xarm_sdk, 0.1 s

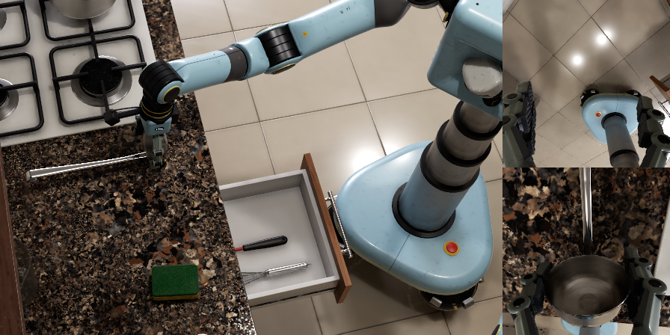R 578 -585 488, 18 -5 -98, -66 -75 -8, 79. L 615 241 400, 0 0 -100, 0 -100 0, 104. Camera 1255 -41 2103, -42 -18 -89, -51 86 6
right.set_servo_cartesian([577.8, -584.8, 488.3, -175.4, -9.5, -42.1])
right.set_gripper_position(648)
left.set_servo_cartesian([614.6, 241.2, 400.3, 180.0, 0.1, 0.0])
left.set_gripper_position(850)

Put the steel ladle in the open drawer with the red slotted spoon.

right.set_servo_cartesian([576.5, -583.7, 489.1, -175.3, -8.9, -41.5])
right.set_gripper_position(568)
left.set_servo_cartesian([614.6, 241.1, 400.3, 180.0, 0.0, 0.0])
